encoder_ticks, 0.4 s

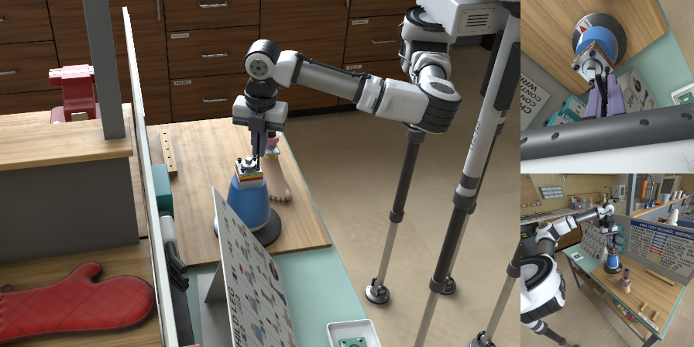R joints -72 99 78 95 -100 -101 91, 719 205 1060, 1 0 -100, -90 44 -1, 4. Torso joints 667. Base. Camera 988 1281 1865, -19 -76 -62, -97 23 3
1234,3169,2933,3129,912,900,3079,4,667,0,0,2048

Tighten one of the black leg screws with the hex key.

1234,3176,2934,3125,901,903,3120,0,666,0,0,2048
